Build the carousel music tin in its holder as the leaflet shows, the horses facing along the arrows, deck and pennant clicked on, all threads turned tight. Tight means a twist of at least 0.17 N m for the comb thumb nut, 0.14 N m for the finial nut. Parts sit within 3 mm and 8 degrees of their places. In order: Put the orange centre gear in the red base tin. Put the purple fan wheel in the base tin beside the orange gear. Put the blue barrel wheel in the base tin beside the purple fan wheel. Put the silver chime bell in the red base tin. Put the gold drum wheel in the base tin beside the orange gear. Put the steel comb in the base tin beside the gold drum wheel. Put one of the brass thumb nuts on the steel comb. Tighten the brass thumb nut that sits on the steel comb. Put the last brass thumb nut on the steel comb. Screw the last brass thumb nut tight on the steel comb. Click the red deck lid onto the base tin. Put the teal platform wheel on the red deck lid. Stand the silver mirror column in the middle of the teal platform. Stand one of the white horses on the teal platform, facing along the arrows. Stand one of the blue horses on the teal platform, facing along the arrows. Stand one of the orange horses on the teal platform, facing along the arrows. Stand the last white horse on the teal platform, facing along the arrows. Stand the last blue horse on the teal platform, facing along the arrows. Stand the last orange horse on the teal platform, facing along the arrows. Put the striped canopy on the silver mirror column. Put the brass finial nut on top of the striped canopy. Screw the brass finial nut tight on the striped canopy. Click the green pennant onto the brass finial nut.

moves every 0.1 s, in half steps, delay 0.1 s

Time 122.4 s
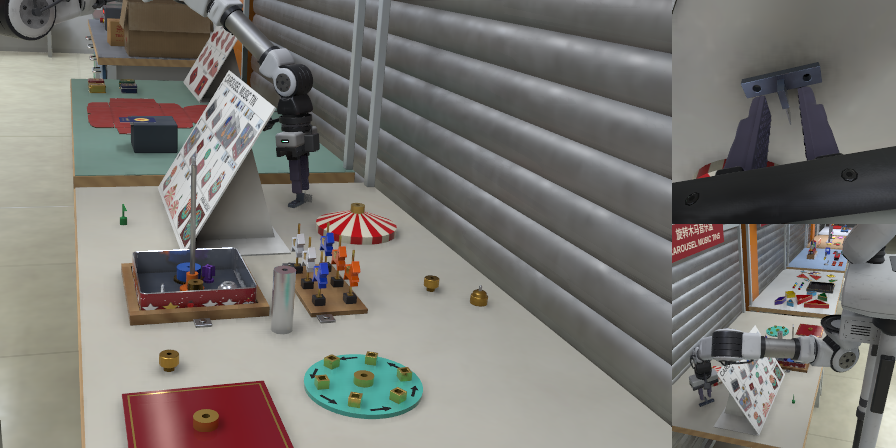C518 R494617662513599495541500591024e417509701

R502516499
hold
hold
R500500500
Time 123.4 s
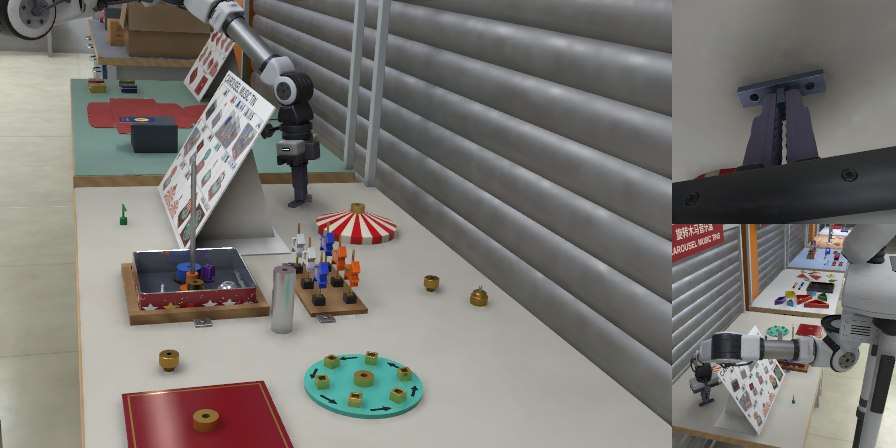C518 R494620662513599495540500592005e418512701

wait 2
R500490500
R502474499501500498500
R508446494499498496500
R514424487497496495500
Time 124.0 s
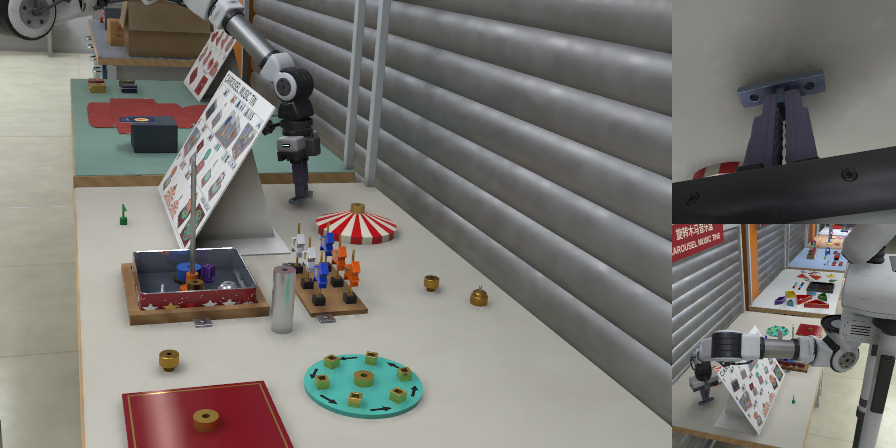C518 R495617662513599495540499592005e418510701

R521404479496496493500e480460505
R524394474496496491500e481472507
R523390465496496491500e482470505
R522390461496498491500e484476504
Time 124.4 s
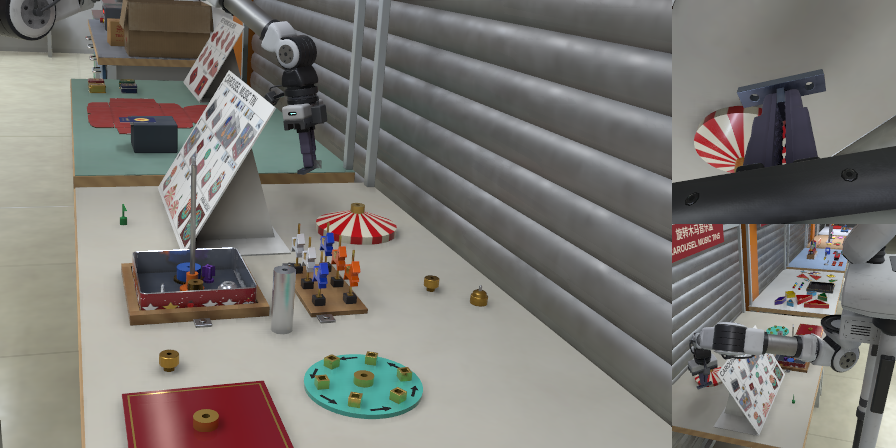C518 R499597658519598493537499593005e414503702

R516392453496500491500e486488506
R509396446495500490500e490498507
R503400438495500488500e494502507
R497404432497502489500e498494499
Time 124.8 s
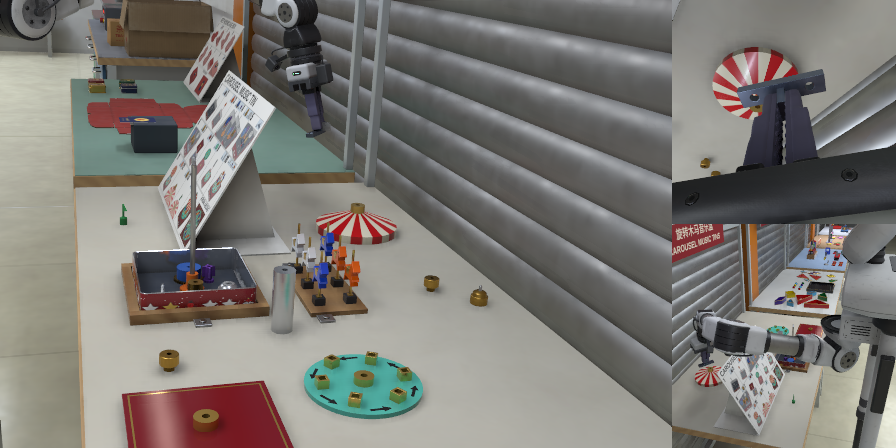C518 R501575648526596490536500593005e412500703

R486412425496502491500e503498497
R479416421496500493500e507492492
R470426416496498493500e511500491
R462432414498498493500e513488483
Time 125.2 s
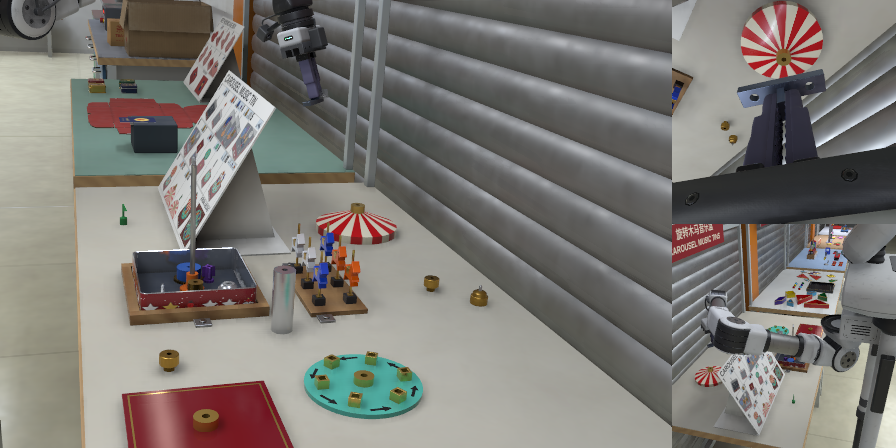C518 R498557633532594488536500593005e412499702

R453444411497494495500e518492480
R449450410499492496500e524490474
R441460410499488498500e532502470
R437468409499484498500e536500462
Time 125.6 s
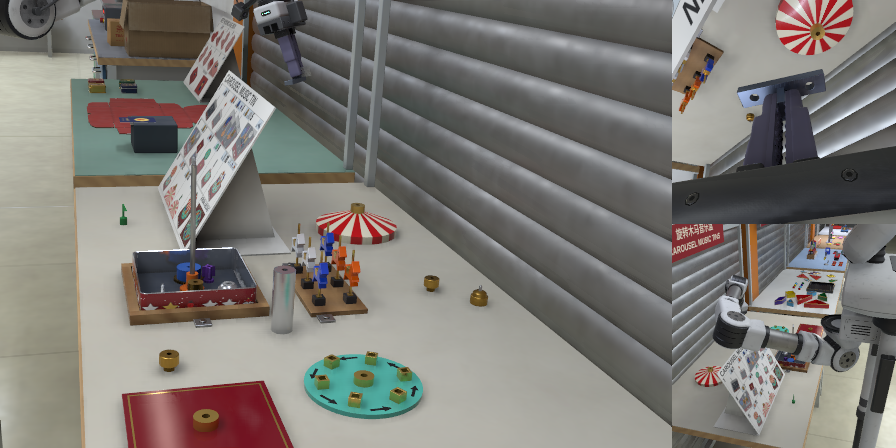C518 R489546616537592488532499595005e415497698

R432478410499482498500e542504454
R432486410500478500500e548498443
R430496411499476502500e549492433
R430504411499474502500e554500420
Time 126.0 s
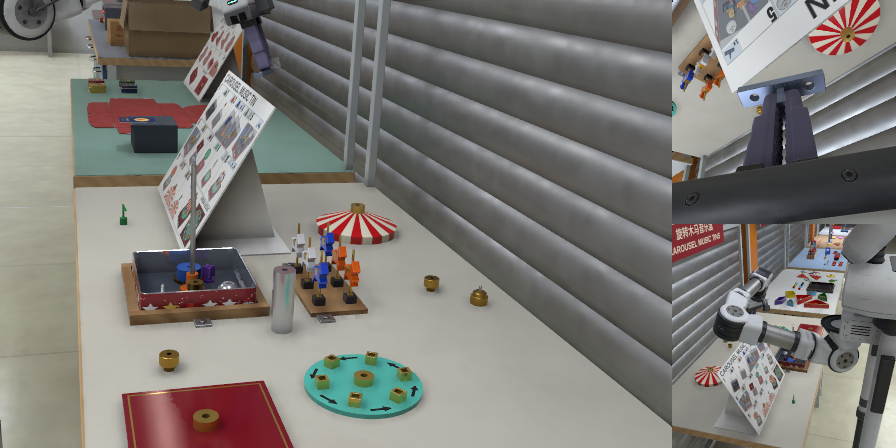C518 R475542597539592493518500598005e423497689

R428512410499472502500e555504412
R431522409501470504500
R434532410500468506500
R440542412500468506500
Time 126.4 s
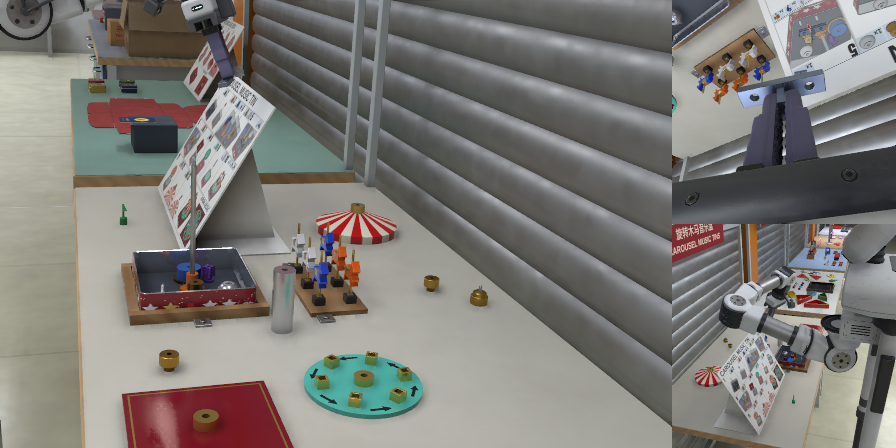C518 R461545579537593501499500600005e434496672

R446552414498470508500
R452560415498472508500
R460570416497476510500
R468576418497480510500
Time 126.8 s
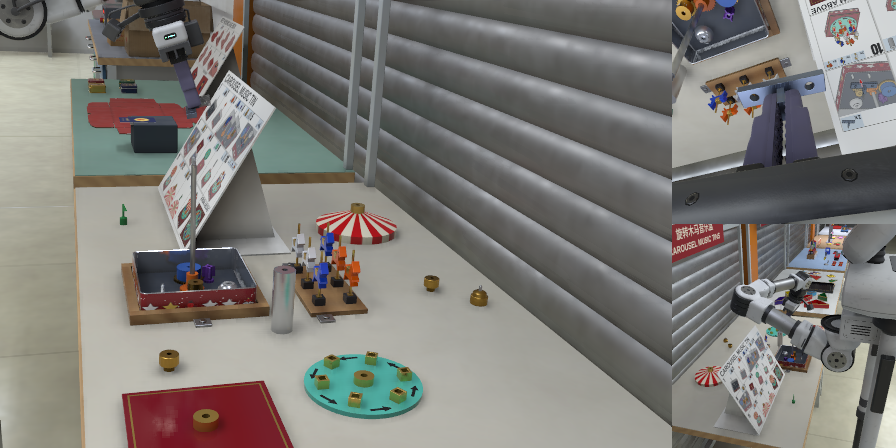C518 R450556561532595507478500598005e440496651

R477582421497484510500
R485586423495488509500
R493590425495490509500
R498592429495494509500
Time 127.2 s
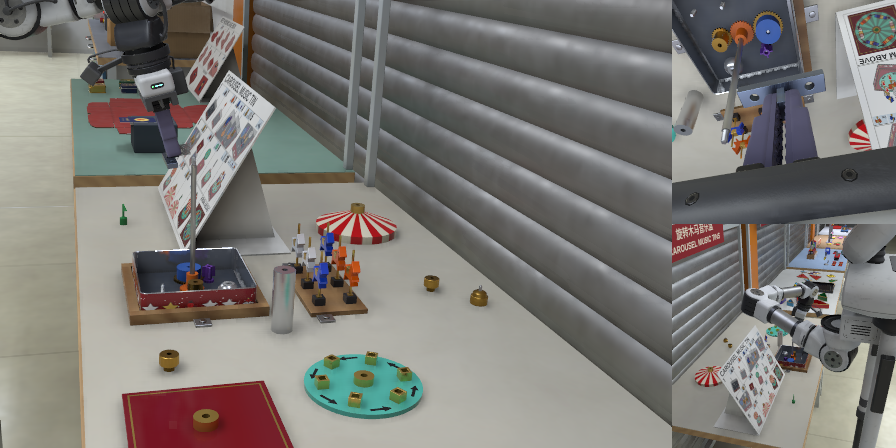C518 R446573546524597509468499595005e444504632

R504594430495498509500
R509594432495502509500
R515594435495504509500
R517592442495506509500
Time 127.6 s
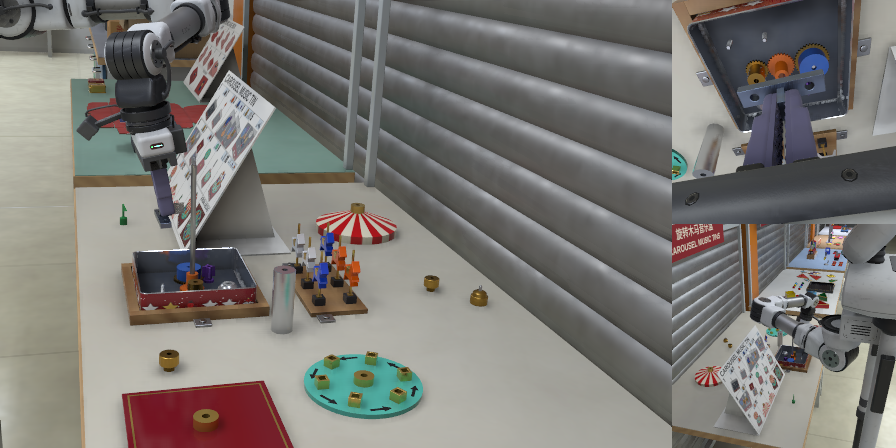C518 R446592532518598507467499594005e445517619

R517584457496506507500
R513572470496506505500
R506548485
R504528495
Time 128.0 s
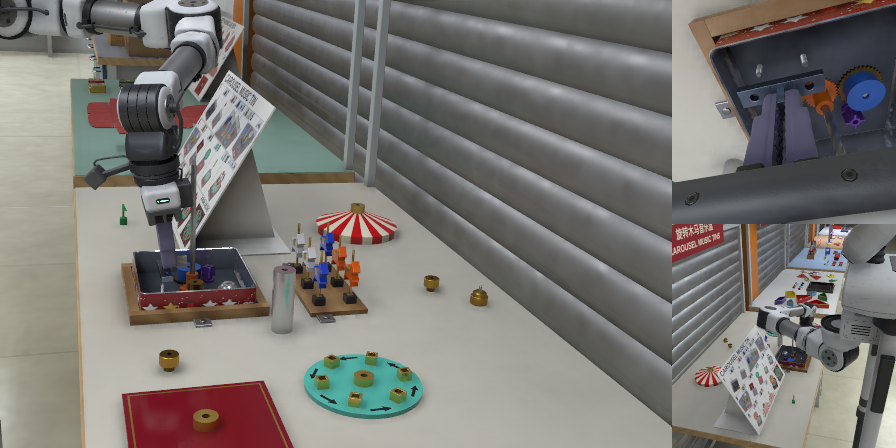C518 R449610524513599505470499595005e443530610

R502512499
R500504500
hold
hold
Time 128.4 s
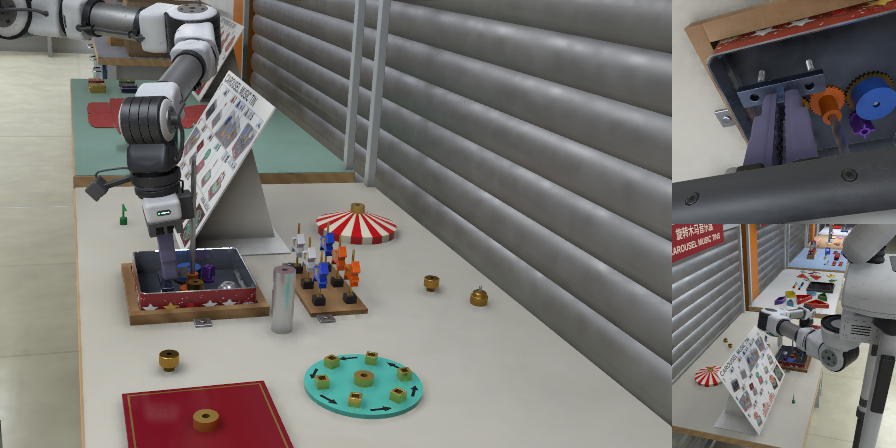C518 R449611523513599505471499596005e443531609

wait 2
R497500503
R496504505
R496510505
R499518502
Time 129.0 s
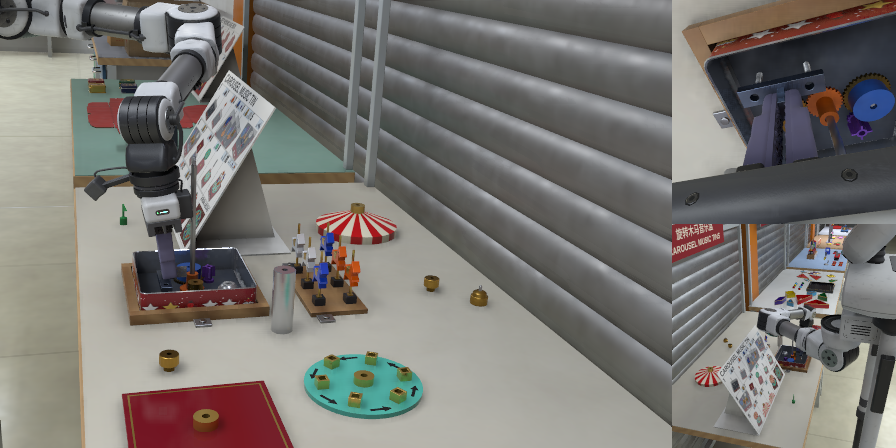C518 R448612524513599505471499596005e443531610

R499524502
R502526501
R500526500
R500520500
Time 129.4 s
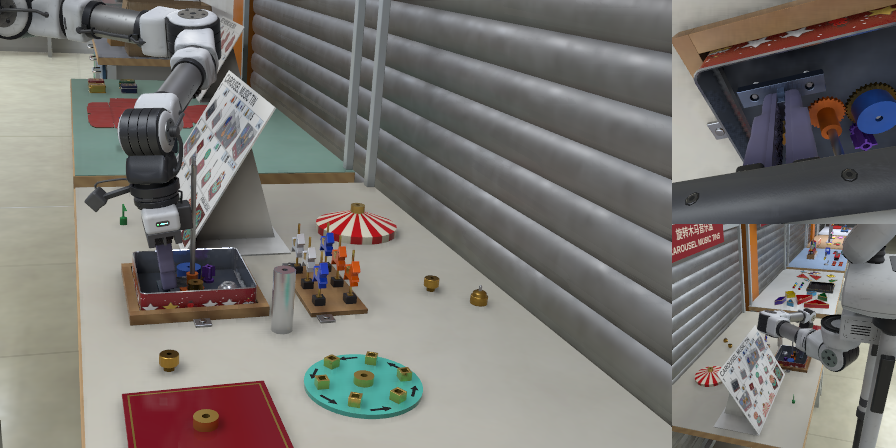C518 R449616524513599505470499596005e443533610

R498512499
hold
R500500500
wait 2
R500500500500500500510
R500500500500500500508
hold
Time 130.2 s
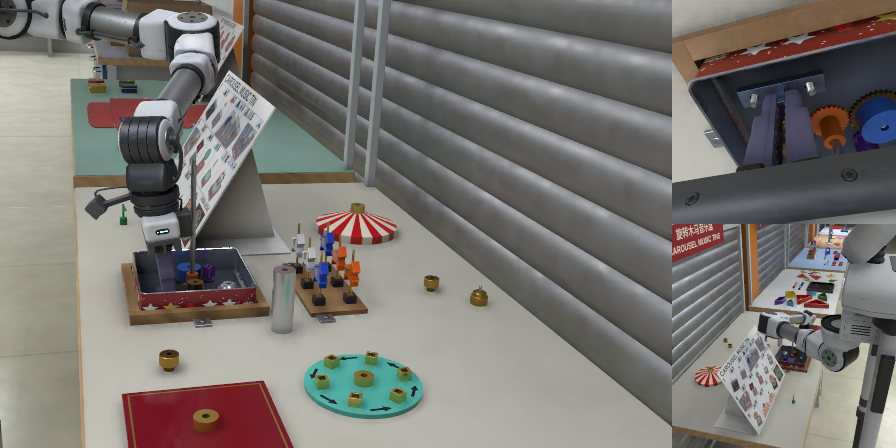C518 R448618524513599505471499596005e443535609

hold
hold
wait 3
R500494500
R498484499
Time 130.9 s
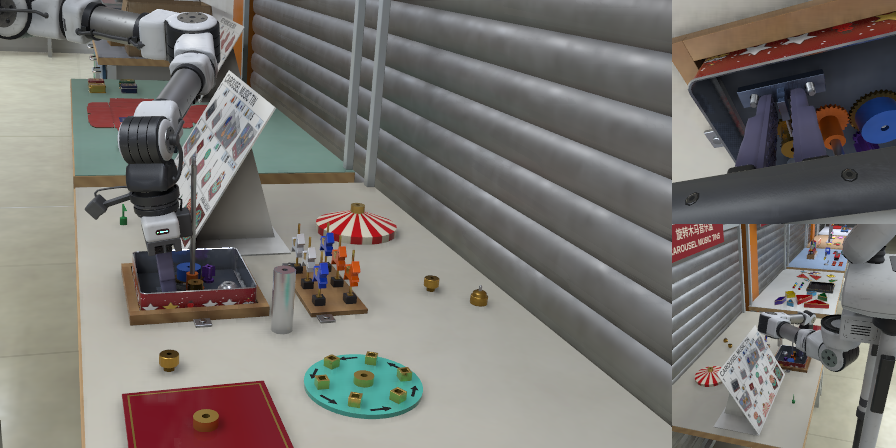C518 R448619524513599505471499596013e443535609

R496468499
R494452498
R494434498
R496420499500500500530
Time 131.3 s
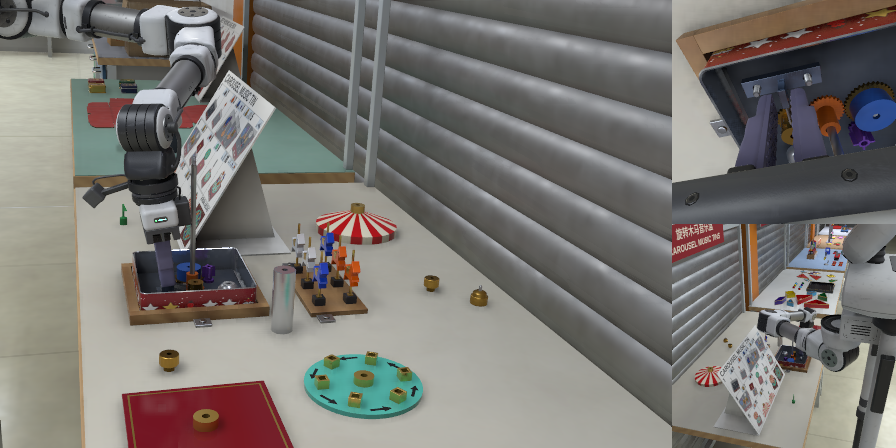C518 R448613524513599505471499596013e443532610

R498408499
R502404501e501460504
R502406501
R500418500502500501500
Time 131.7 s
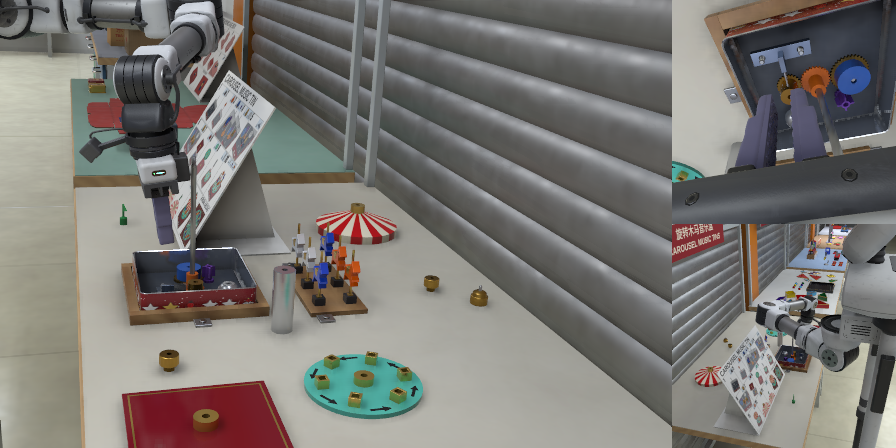C518 R447595524513599504470500596015e444523612

R500438500
R500460500
R500482500
hold
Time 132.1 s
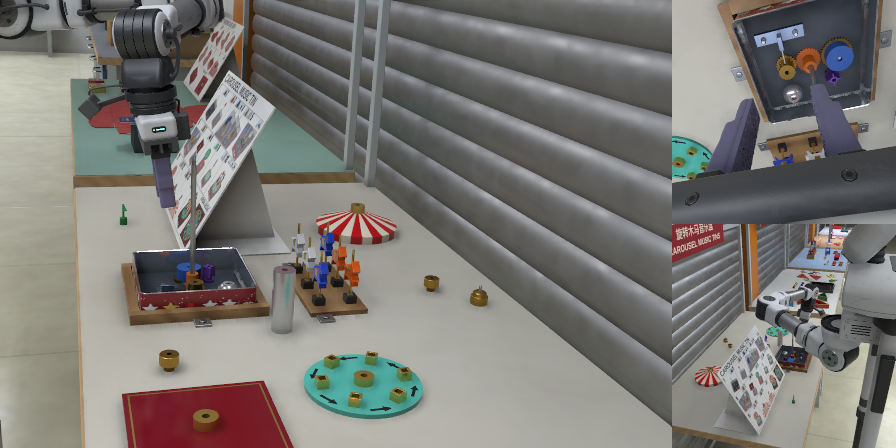C518 R447582524513599505471499596043e443517612

hold
R500500500
hold
B500499500
B499496500
B498492500
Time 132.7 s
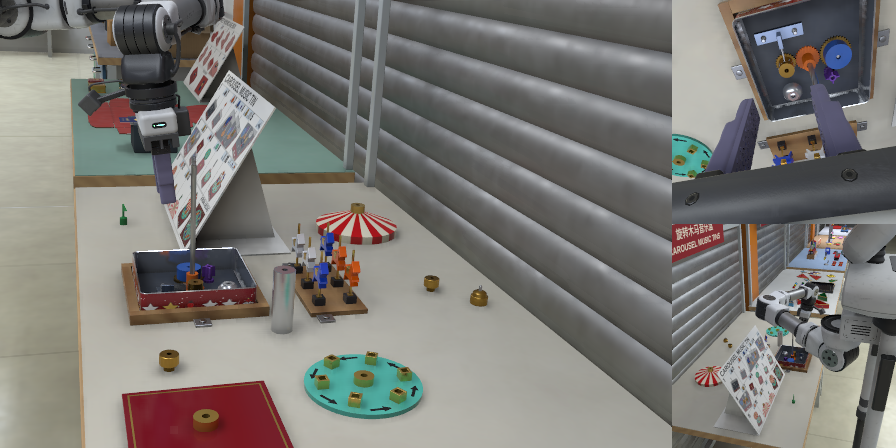C518 R447581524513599505470499596043e443516612

B496488500
B495484500
B493480500
B492476500
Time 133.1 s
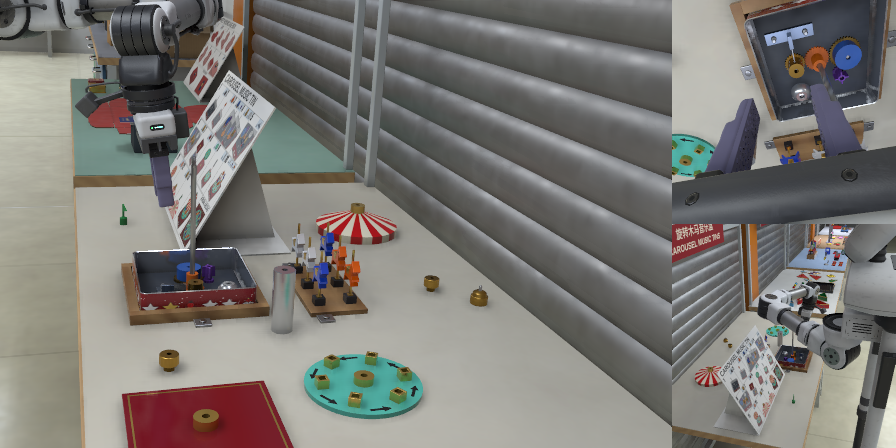C518 R447581520513599505470499596043e443516608

B491472500
B491469500
B490466500
B489463500
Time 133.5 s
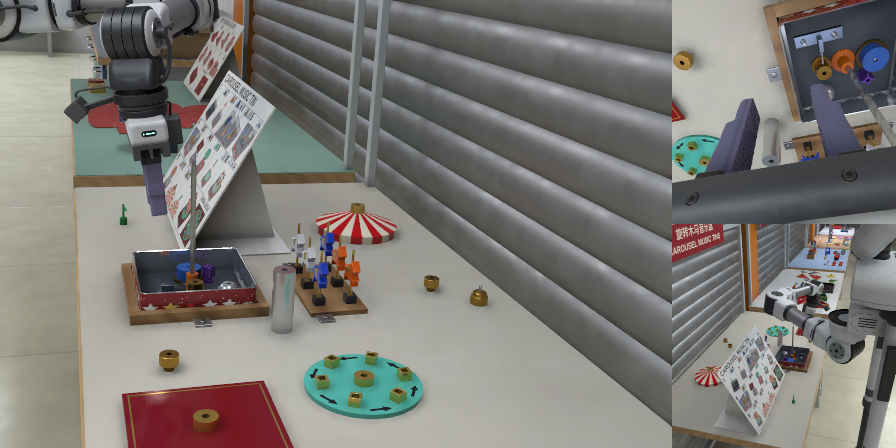C518 R447581508513599505470499596043e443516596

B487460500
B487458500
B486456500
B486455500
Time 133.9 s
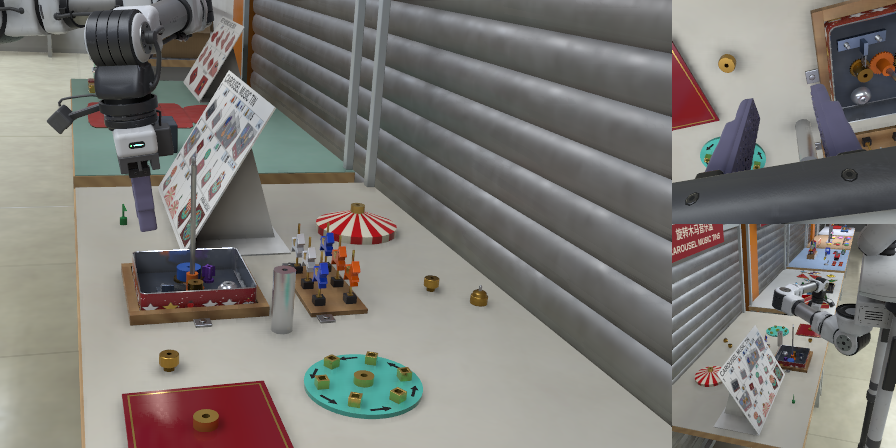C518 R447581492513599505470499596043e443516580

B485454500
B485453500
B485452500
B485451500
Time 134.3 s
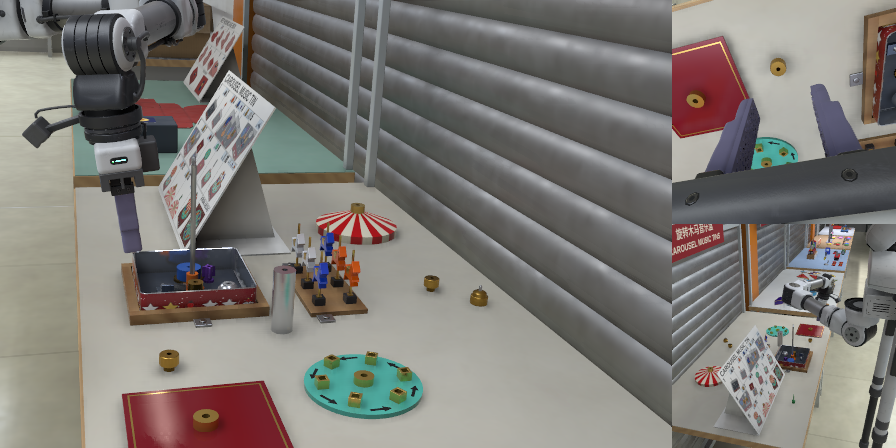C518 R446581473513599505470499596043e442516561

B485452500
B486453500
B486454500
B486455500
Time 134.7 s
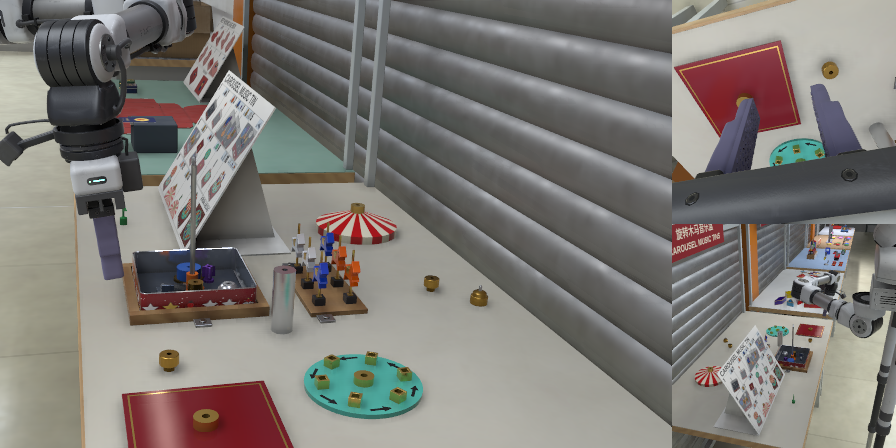C518 R446581452513599505470499596043e442516540

B486457500
B487459499
B488461500
B489464500
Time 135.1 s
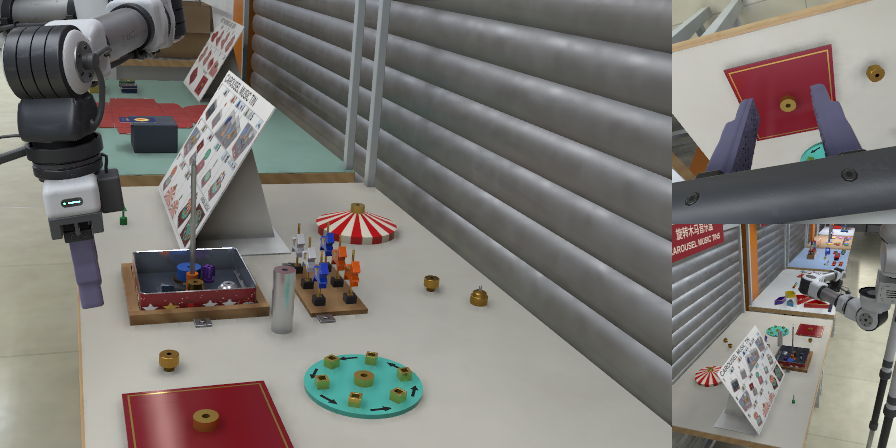C518 R446581434513599505471499596043e441516522

B490467500
B491471500
B492474500
B493478500
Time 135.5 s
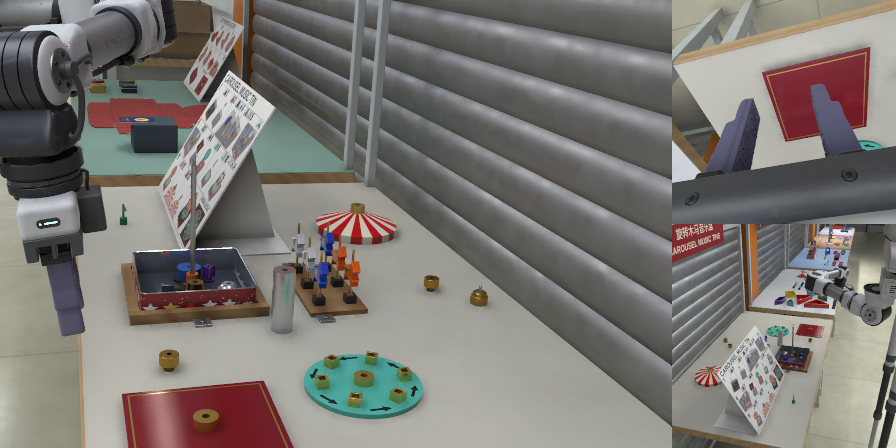C518 R445581420513599505471499596043e441516508

B494481500
B496486500
B497490500
B498494500
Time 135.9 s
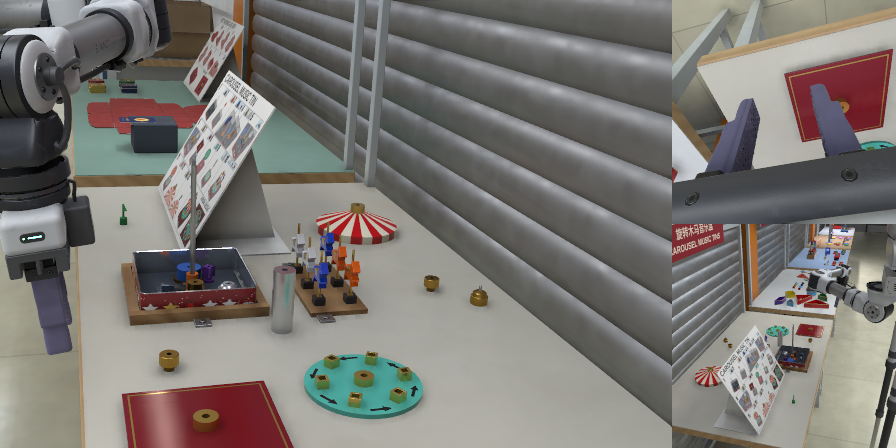C518 R445581411513599505471499596043e441516499

hold
hold
hold
R503506511499506504500
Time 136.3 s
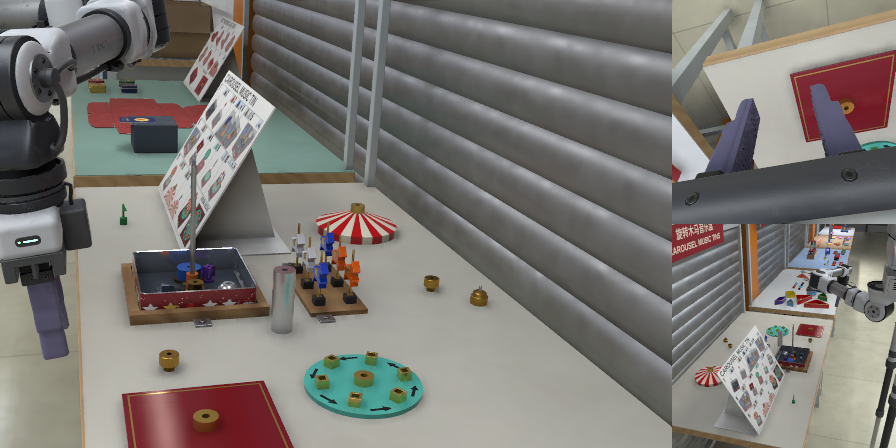C518 R445581410513599505470499596043e441516498

R507514525498514508500
R513526548496526513500
R520534566496536520500
R524542582497544526500
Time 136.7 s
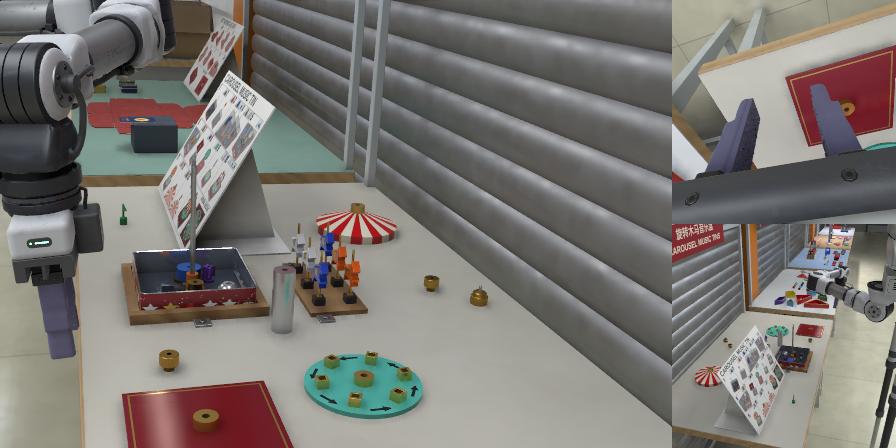C518 R447583414508600503480499598043e443518504

R524544590500548529500
R523546594502550530500
R524544597504550528500
R524544598507548527500
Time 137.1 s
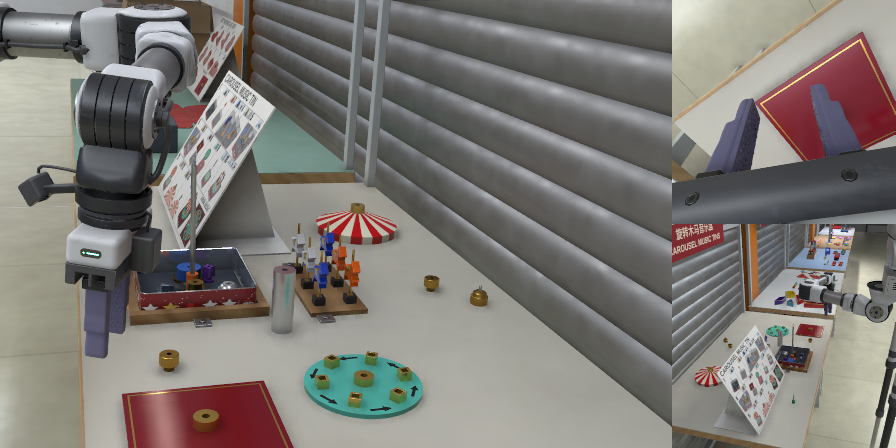C518 R451592432490599502512499599043e445527521

R524542598509546527500
R526540599511546526500
R526540599512546524500
R524538597513542520500
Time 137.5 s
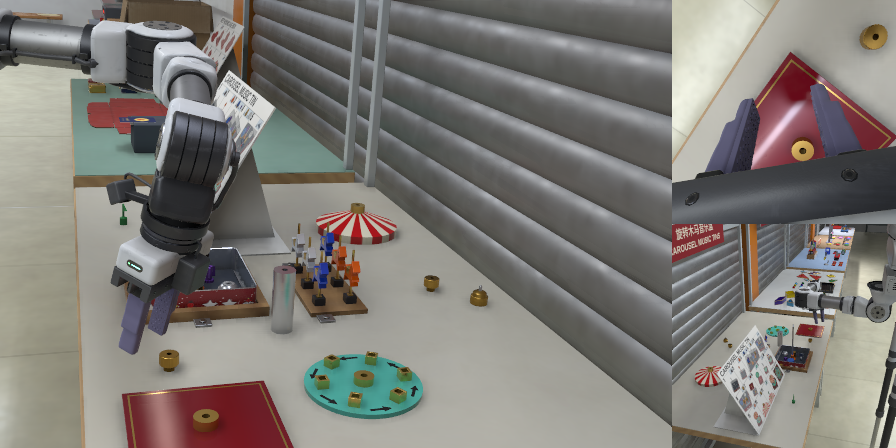C518 R456601452474596513543499590043e445533530

R524534588513538518500
R520524566511530513500
R514516544508520509500
R507508521e500494500
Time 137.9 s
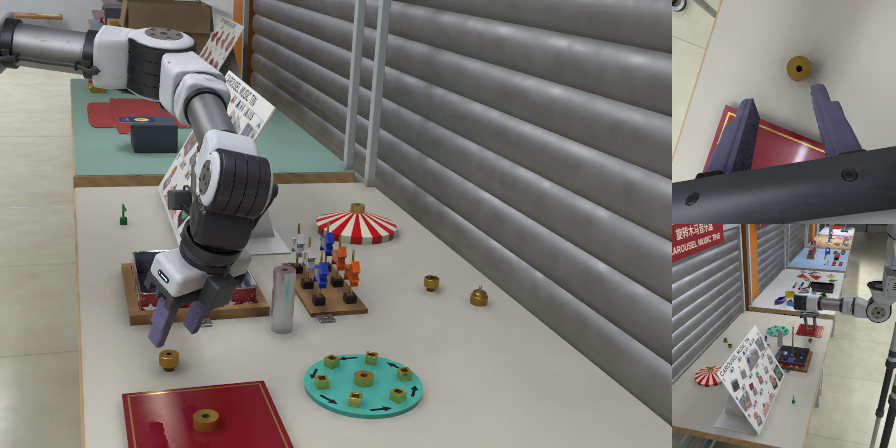C518 R461607469467590529565500576043e444535534

R502502507e500492500
R500498500500500500500e500494500
Re500500500
hold
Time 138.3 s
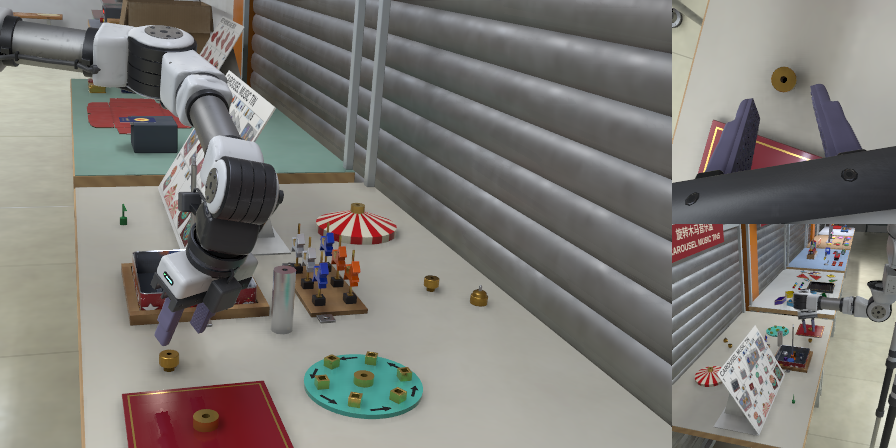C518 R462608472467589532568500573043e444534534

R498504501
R495512503
R491526508
R486538513
R483542516
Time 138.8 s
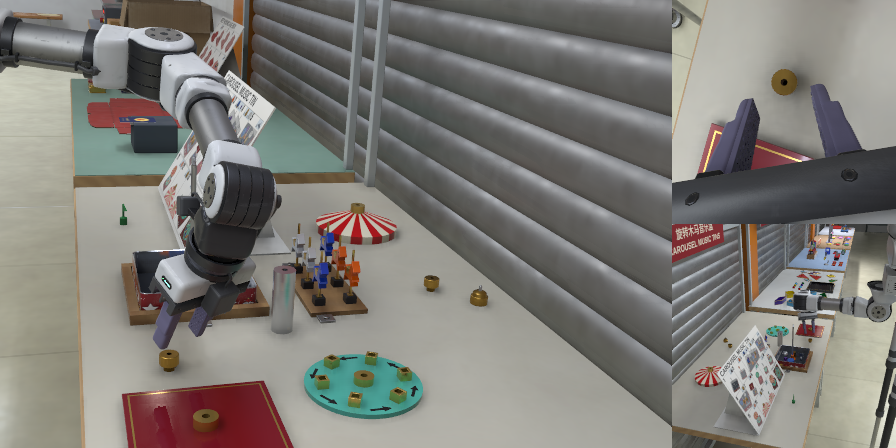C518 R461611472467589532568499573043e444535534

R483540516
R488530511
R494520507
R497510503
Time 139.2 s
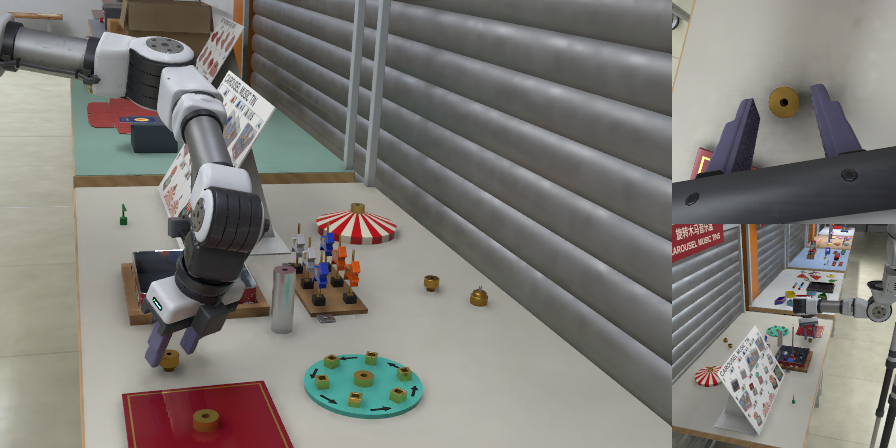C518 R458619475467589532568500573043e443540537

hold
hold
R500498500500500500460
R500498500500500500460
R500500500500500500460
